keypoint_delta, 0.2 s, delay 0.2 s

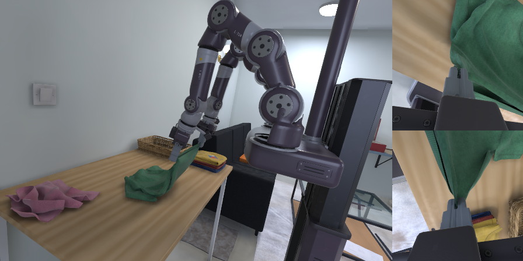R 61 259 951, -15 99 5, -89 -16 43, 3. L -51 255 693, -25 96 15, 5 -14 99, 3. Base. Camera 463, 3 19 98, 99 -14 0

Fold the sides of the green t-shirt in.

R491468508493501500486497504 L487472507497499504496501495 B500500500
